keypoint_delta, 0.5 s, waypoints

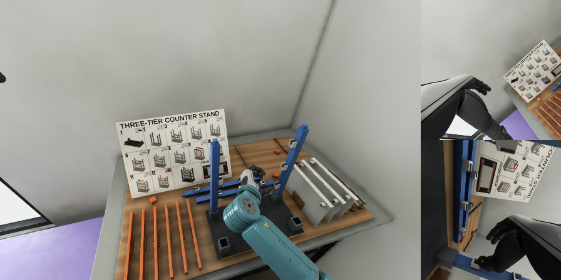R 190 484 387, 82 45 36, -34 -12 93, 39, tips 15 20 124, 21 74 126, 5 74 126. L -313 82 209, 0 100 0, 27 0 -96, 96, tips 15 12 123, 21 -106 124, 4 -106 125. Base. Head -16 38. Camera 1438, 0 61 79, 100 0 0

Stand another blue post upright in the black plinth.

R499500531401597502410586493t500500500i500500500m500500499 L500500500500500500500500500 B500500500 E502501
